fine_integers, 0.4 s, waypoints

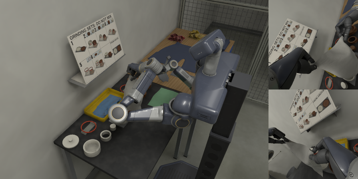R 427 -111 290, -7 98 -21, 99 10 10, 0, tips 14 39 125, 17 51 126, 6 45 63, -10 43 56, -22 42 51. L 446 51 392, 41 14 -90, -74 63 -24, 0, tips 14 -40 125, 17 -52 126, 7 -45 63, -10 -43 56, -22 -42 51. Base. Camera -92 982 1170, 38 -68 -63, -87 -49 1
42709,-11060,28952,-12354,-14811,-11226,0,1444,3897,12500,1662,5114,12554,639,4496,6256,-1007,4310,5579,-2186,4178,5078,44582,5111,39240,-11953,24196,-835,0,1355,-4024,12508,1650,-5183,12565,672,-4477,6266,-1015,-4333,5578,-2182,-4199,5065,0,0,0

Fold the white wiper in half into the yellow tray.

43199,-11487,29158,-13493,-16213,-11024,0,1550,5220,12044,1837,4074,12184,640,4468,6266,-1023,4338,5566,-2132,4136,5133,44799,6060,37220,-13577,23985,-1876,0,1564,-5308,12092,1841,-3942,12089,672,-4478,6256,-1029,-4361,5562,-2118,-4133,5123,0,0,0
